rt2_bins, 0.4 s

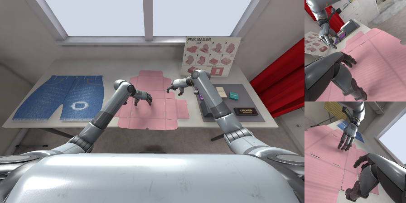R 566 -157 67, 4 13 -99, 30 94 13, 45, tips 17 4 122, 27 87 122, 6 44 75, -13 40 67. L 494 69 26, 0 -1 -100, -15 99 -1, 88, tips 17 6 123, 28 -99 125, 6 -99 125, -17 -99 121. Base. Camera 119 0 666, 52 0 -85, 0 -100 0

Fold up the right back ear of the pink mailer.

0 140 125 120 127 128 139 164 128 134 119 128 122 121 128 128 128 128 128 128 128 128 128 128 128 128 22 128 128 128 128 128 128 128 128 128 128 128 128 128 128 128
